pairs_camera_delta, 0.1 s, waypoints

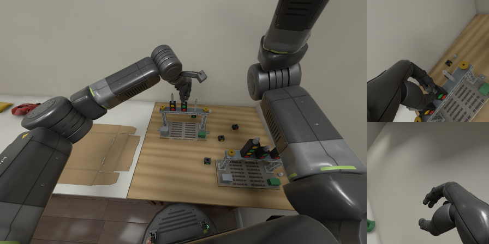R -44 -277 176, -59 11 80, -50 -83 -26, 31, tips 14 23 124, 24 70 125, 6 70 125, -10 40 66, -22 39 59. L 4 -107 559, -2 65 76, -39 70 -60, 7, tips 14 -33 124, 24 -54 126, 6 -56 125, -10 -43 56, -22 -42 51. Base. Head -11 46. Camera 583, 1 -65 -76

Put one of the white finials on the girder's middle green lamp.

R: position x=+0 y=+0 z=+0 rotation rx=-0.1 ry=+0.3 rz=-0.4 grip=+1 thumb thumb_x=+0 thumb_y=+0 thumb_z=+0 index index_x=+0 index_y=+1 index_z=+0 ring ring_x=+0 ring_y=+0 ring_z=+0 little little_x=+1 little_y=+0 little_z=+0 | L: position x=+0 y=+6 z=+7 grip=-7 thumb thumb_x=+3 thumb_y=-14 thumb_z=-4 index index_x=-3 index_y=+8 index_z=-3 middle middle_x=+0 middle_y=+6 middle_z=-3 ring ring_x=+0 ring_y=+0 ring_z=+0 little little_x=+1 little_y=+1 little_z=+1 | base forward=+0 left=+0 turn_left=+0.1 | head pan=+0.4 tilt=+0.0
